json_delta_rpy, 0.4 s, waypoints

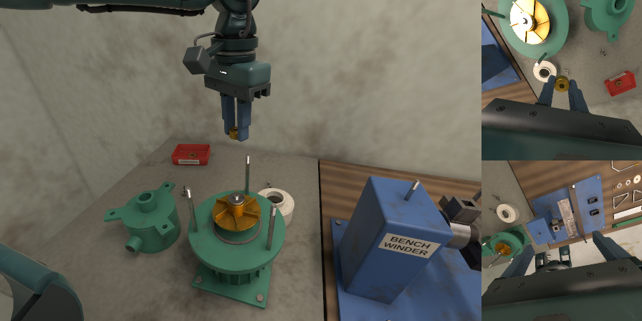R 422 -201 381, 0 0 -100, 0 -100 0, 110. L 440 168 243, 1 0 -100, 42 91 1, 26. Base. Head 21 34. Camera 112 32 418, 77 30 -57, 36 -93 0

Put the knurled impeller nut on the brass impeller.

{"right": {"position": {"x": 0.1, "y": 0.2, "z": 0.0}}, "left": {"position": {"x": -85.3, "y": -34.7, "z": 3.4}, "rotation": {"roll": -0.2, "pitch": 0.7, "yaw": 16.6}, "grip": 0.00}, "base": {"forward": 0.1, "left": 0.1, "turn_left": 0.0}}
